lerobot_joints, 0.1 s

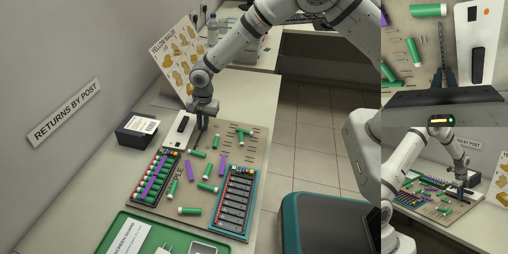R joints 2 49 90 0 41 -86, 659 -23 784, 0 0 -100, 99 -11 0, 12. Torso joints 456. Base. Camera 515 664 1408, 20 -72 -66, -97 -23 -5
{"j1.pos": 2.2, "j2.pos": 49.0, "j3.pos": 89.6, "j4.pos": 0.1, "j5.pos": 41.4, "j6.pos": -86.0, "grip.pos": 11, "t1.pos": 456.5, "forward.pos": 0.0, "left.pos": 0.0, "turn_left.pos": 0.0}

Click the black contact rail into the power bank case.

{"j1.pos": 2.2, "j2.pos": 49.1, "j3.pos": 89.5, "j4.pos": 0.1, "j5.pos": 41.5, "j6.pos": -86.0, "grip.pos": 0, "t1.pos": 456.5, "forward.pos": 0.0, "left.pos": 0.0, "turn_left.pos": 0.0}
